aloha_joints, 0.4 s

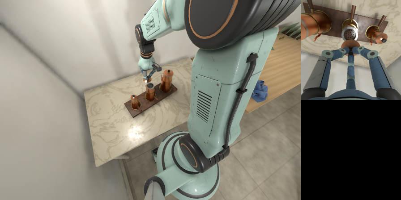R joints -1 14 107 0 54 -80, 450 8 234, 0 1 -100, 16 99 1, 10, tips 0 -13 146, 11 6 146, -11 6 146. Torso joints 315. Base. Camera 30 181 701, 47 -22 -86, -42 -91 0
[-0.015, 0.246, 1.866, 0.007, 0.945, -1.397, 0.07, 0.000, -0.013, 0.146, 0.011, 0.006, 0.146, -0.011, 0.006, 0.146, 0.315, 0.000, 0.000, 0.000]

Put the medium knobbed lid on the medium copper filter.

[0.017, 0.206, 1.945, 0.006, 0.915, -1.429, 0.00, 0.000, -0.006, 0.142, 0.001, 0.000, 0.140, -0.001, 0.001, 0.141, 0.315, 0.000, 0.000, 0.000]
